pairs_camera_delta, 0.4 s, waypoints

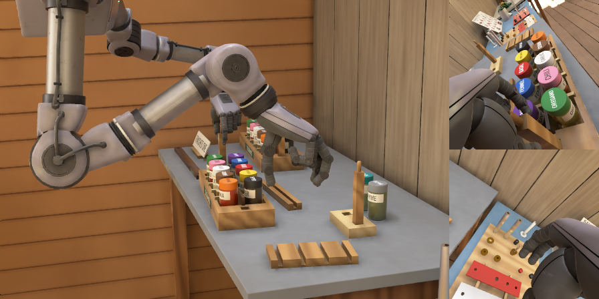R 119 48 1120, 3 97 24, 100 -5 8, 63, tips 14 8 124, 24 85 125, 5 85 126, -11 40 66, -27 38 59. L -6 -33 1973, 3 98 20, -43 -17 89, 22, tips 15 -21 124, 23 -71 125, 5 -44 68, -12 -42 61, -28 -39 55. Base. Camera 588, -3 -97 -24

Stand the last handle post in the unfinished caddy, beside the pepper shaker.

R: grip=+1 thumb thumb_x=+0 thumb_y=+0 thumb_z=+0 index index_x=+0 index_y=+0 index_z=+0 middle middle_x=+0 middle_y=+0 middle_z=+0 ring ring_x=+0 ring_y=+0 ring_z=+0 little little_x=+0 little_y=+0 little_z=+0 | L: position x=+0 y=-18 z=-3 grip=-1 thumb thumb_x=+0 thumb_y=+0 thumb_z=+0 index index_x=+0 index_y=-1 index_z=+0 middle middle_x=+0 middle_y=+0 middle_z=+5 ring ring_x=+0 ring_y=+1 ring_z=+5 little little_x=+0 little_y=+1 little_z=+4 | base forward=+0 left=+0 turn_left=+0.0
